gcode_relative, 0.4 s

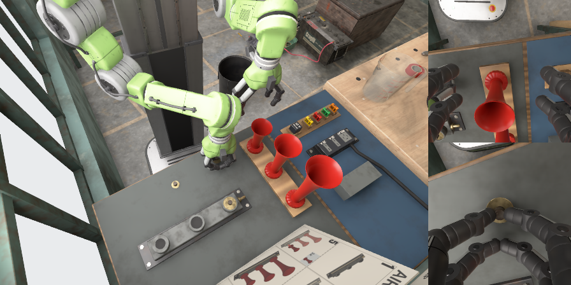R 358 35 19, 4 -1 -100, 14 99 0, 7, tips 18 -11 146, 18 12 146, -18 6 143, -18 -6 143. L 279 177 163, 0 0 -100, 0 100 0, 85, tips 18 50 147, 18 -50 147, -18 -50 147, -18 50 147. Base. Camera 658 -114 715, -46 20 -86, 36 93 3

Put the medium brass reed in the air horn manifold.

T1 G91 G1 X21.7 Y-15.7 Z27.5 A0.0 B0.0 C-0.5 S0.0
T1 M100 (ring) 0.0 0.9 0.0
